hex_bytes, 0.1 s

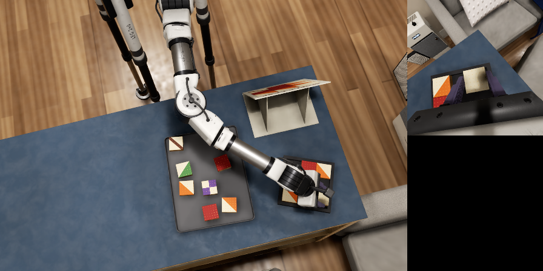R 290 1378 273, 55 83 -8, -18 2 -98, 49. Base. Camera 1433, -7 94 34, 100 7 0

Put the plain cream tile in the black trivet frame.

7EC8058227F58027F8A83800800800
